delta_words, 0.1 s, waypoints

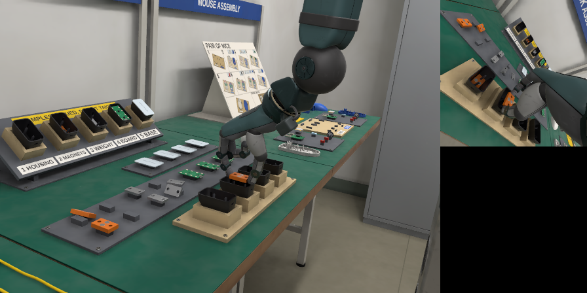R 56 244 687, 7 98 19, -86 -4 51, 18, tips 16 24 124, 15 69 125, 6 45 64. Base. Camera 310, 2 28 96, 100 -8 0

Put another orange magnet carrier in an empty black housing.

R left 1 up 1 tipaway 0 open 9t500494500i500506500m500499501 B501500500
